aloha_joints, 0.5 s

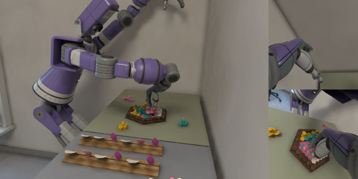R joints 113 46 -88 63 121 -99 -112, 516 -271 876, 0 1 -100, -64 77 1, 7, tips 15 35 125, 24 56 126, 6 59 125, -10 41 59. L joints 157 6 -40 28 42 -98 30, 634 136 1399, 22 -21 -95, -96 -22 -18, 96, tips 15 12 123, 21 -106 124, 4 -106 125, -13 -107 122. Torso joints 369. Base. Camera 508 -1271 1251, -8 96 -27, 100 9 1
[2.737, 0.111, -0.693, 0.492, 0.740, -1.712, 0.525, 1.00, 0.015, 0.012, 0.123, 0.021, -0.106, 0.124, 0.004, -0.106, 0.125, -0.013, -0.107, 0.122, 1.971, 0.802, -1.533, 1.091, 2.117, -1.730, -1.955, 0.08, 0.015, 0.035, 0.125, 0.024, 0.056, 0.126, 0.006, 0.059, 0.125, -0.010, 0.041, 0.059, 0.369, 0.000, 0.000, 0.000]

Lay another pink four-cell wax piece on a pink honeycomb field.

[2.736, 0.111, -0.693, 0.492, 0.740, -1.712, 0.525, 1.00, 0.015, 0.012, 0.123, 0.021, -0.106, 0.124, 0.004, -0.106, 0.125, -0.013, -0.107, 0.122, 1.948, 0.790, -1.534, 1.075, 2.099, -1.716, -1.973, 0.00, 0.016, 0.040, 0.123, 0.024, 0.053, 0.124, 0.006, 0.057, 0.124, -0.010, 0.041, 0.060, 0.369, 0.000, 0.000, 0.000]
